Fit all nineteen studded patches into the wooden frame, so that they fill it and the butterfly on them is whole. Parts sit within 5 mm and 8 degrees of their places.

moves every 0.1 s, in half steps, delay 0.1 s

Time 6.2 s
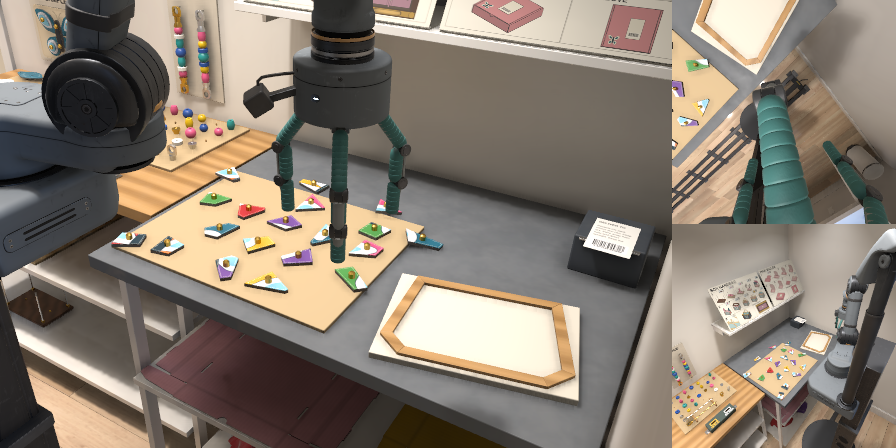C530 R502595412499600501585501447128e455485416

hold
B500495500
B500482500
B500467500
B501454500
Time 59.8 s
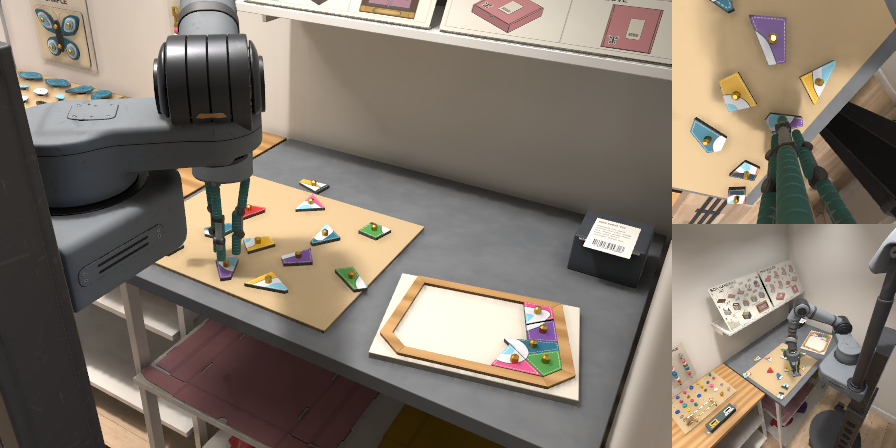C530 R454654490497599488575494434024e457522485

hold
R500508500
R501516498
R501518498
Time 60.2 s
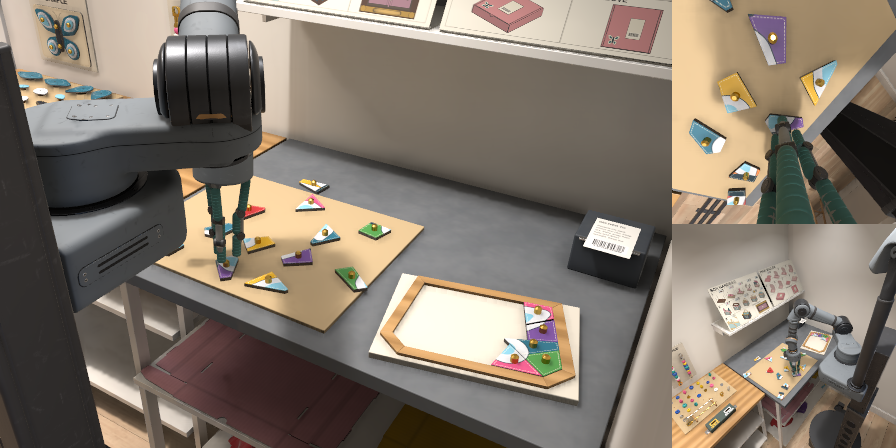C530 R454656490497599488575495434024e458523485

R501514498
R500508500
R500504500500500500476
hold
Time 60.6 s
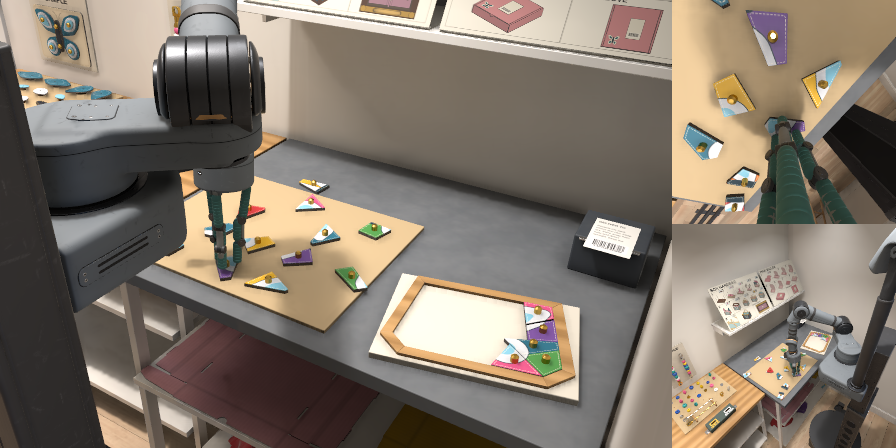C530 R454658490497599488575495434024e458526486

hold
hold
hold
hold
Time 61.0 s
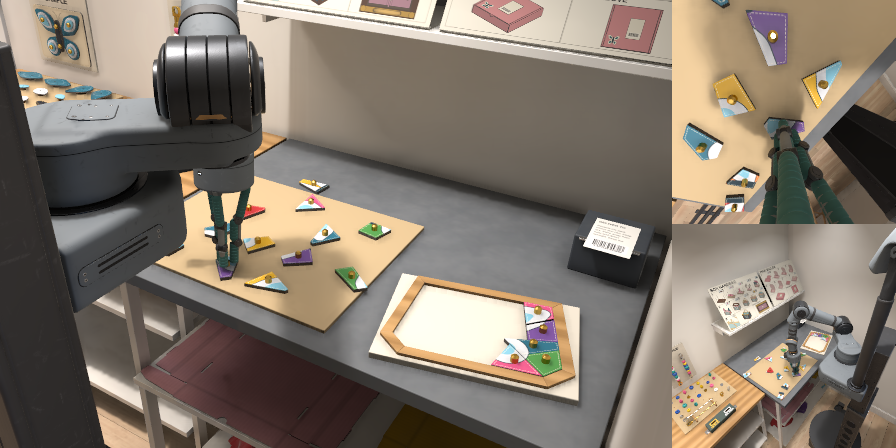C530 R454658490497599488575495434012e458526486

R500496500
R501482498e502484488
R503464497e506470477
R518452489500504500500
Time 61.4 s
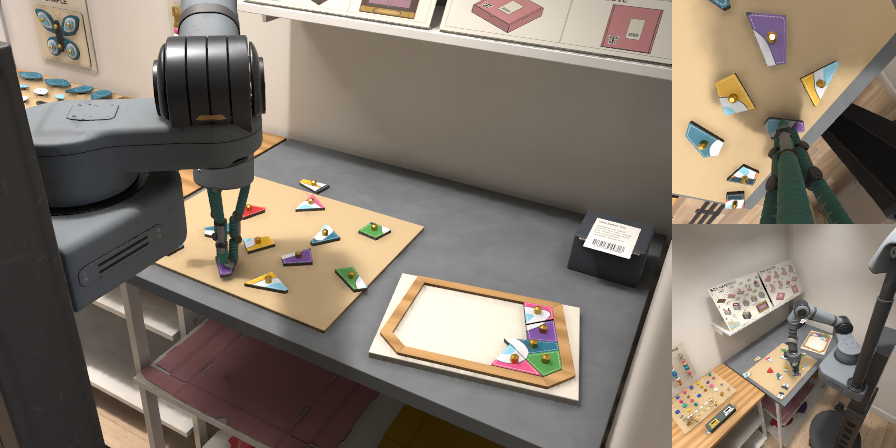C530 R454656490497599488575495434011e458524485

R541450478500508500500
R571460465500512500500
R594472451500516500500
R607486445500518500500
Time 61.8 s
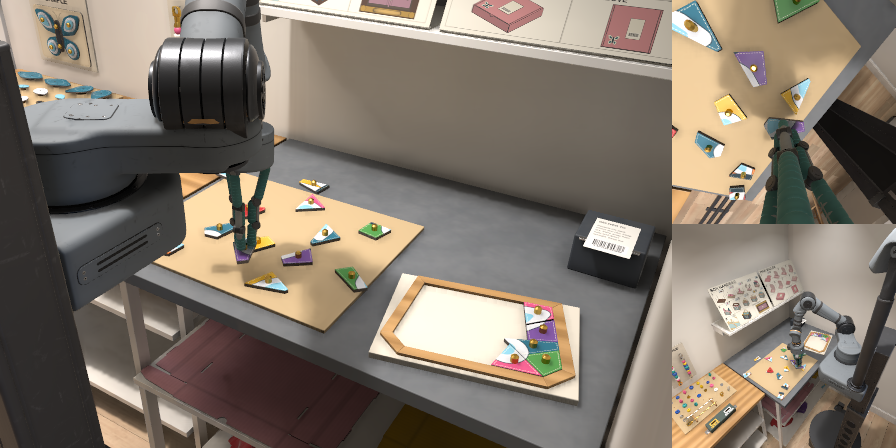C530 R465646484496599489570495429011e466515476

R614496443499518497500
R614502443499518497500
R614502443499518497500
R614502443501518498500
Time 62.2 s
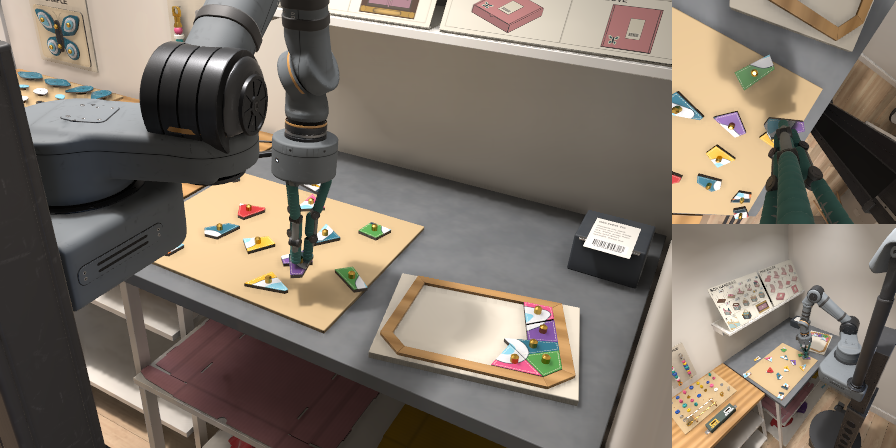C530 R490645471494599490559496420011e486513465

R615500441501520498500
R615500441499520497500
R616500444499518497500
R616500444499518497500
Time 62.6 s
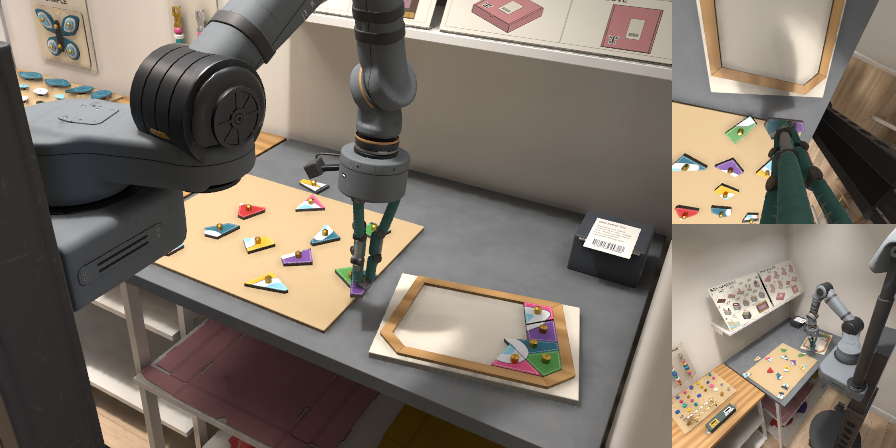C530 R515645459492599492547496412011e504514451

R616500442499518497500
R616500444499518497500
R616502444499518497500e551534443
R606510449497518497500
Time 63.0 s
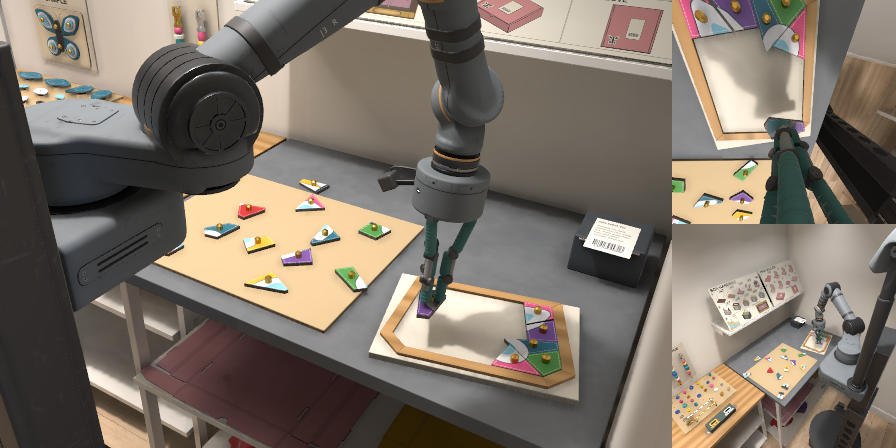C530 R540645446491599493534496406011e519518438

R594518453499516497500
R565530471499510497500
R539538486499506497500
R518534497
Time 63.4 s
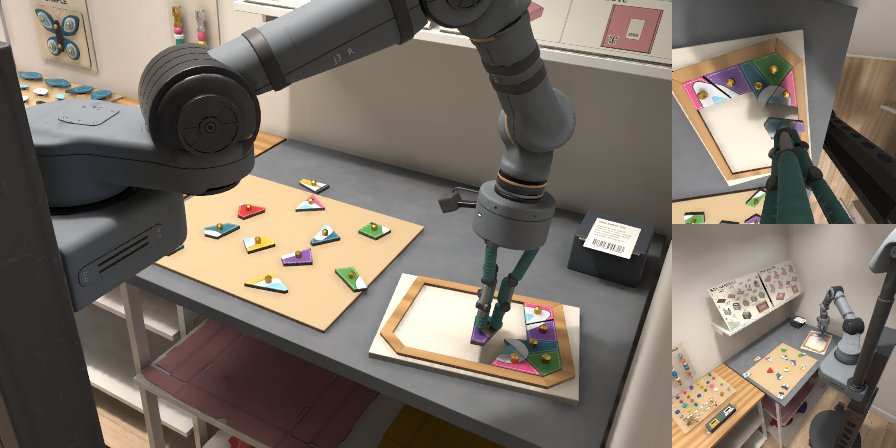C530 R557650437490599493524496403011e528528429

R504524501
R499512502
hold
R500500500
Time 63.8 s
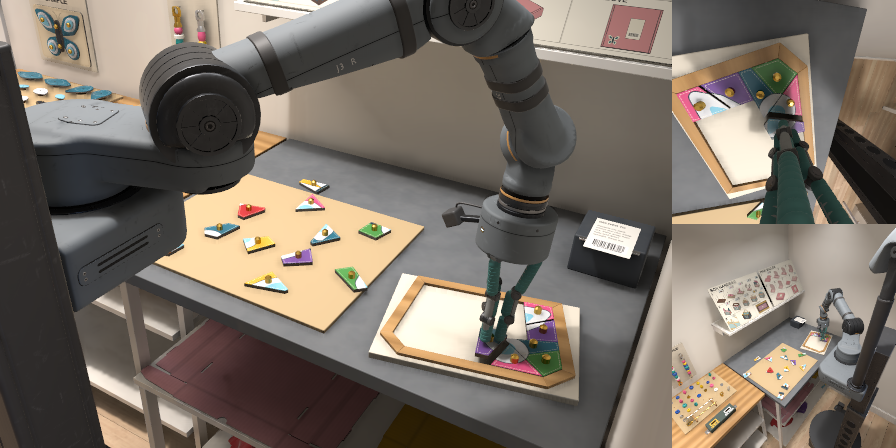C530 R558654437491599493524495403011e531533429

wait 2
R500502500
R500506500
R500510500
R499512502
R499510502
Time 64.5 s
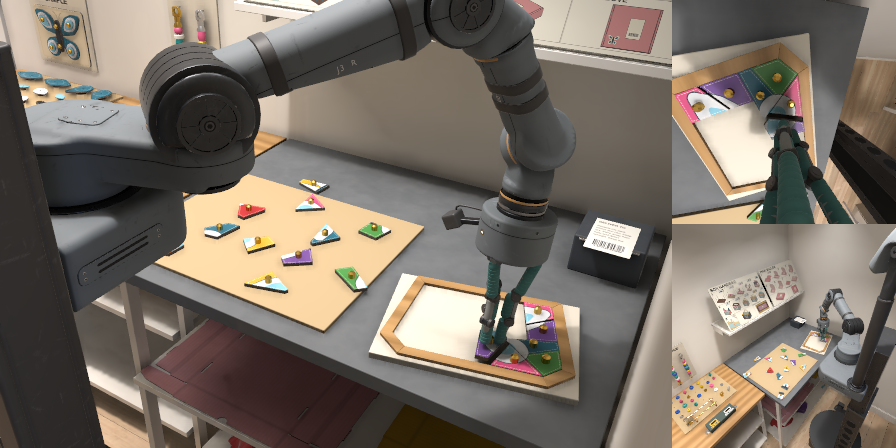C530 R558656437491599493524495403011e531534430

R500508500
R503506497
R506504496
R506502496
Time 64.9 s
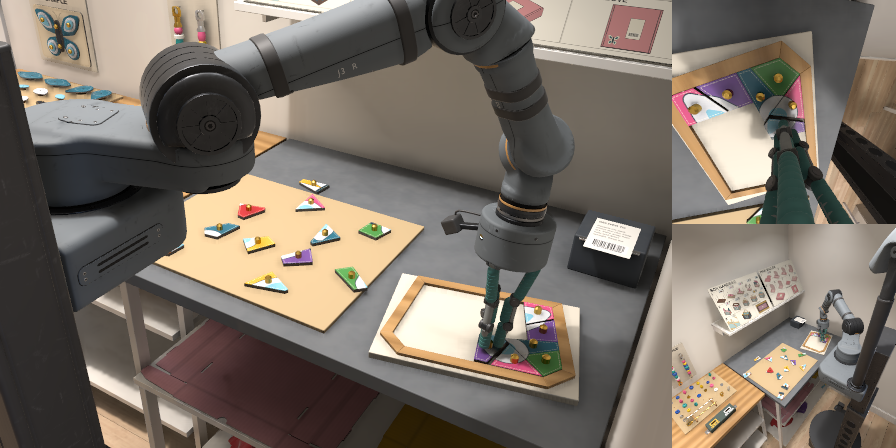C530 R559658437491599493524495403011e531536430

R503502497
R501504498
hold
R500500500
